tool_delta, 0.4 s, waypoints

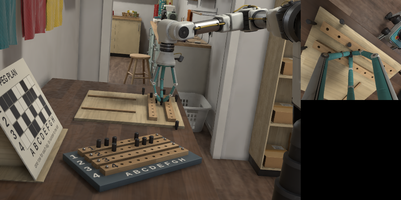R 86 411 1494, 0 100 -1, 9 -1 -100, 8, tips 0 -10 199, 9 5 199, -10 5 199. Base. Camera 453, 2 27 96, 100 -9 0

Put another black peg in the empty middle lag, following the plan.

R497510456500500500492t500506498i491495496m509496497 B500500500
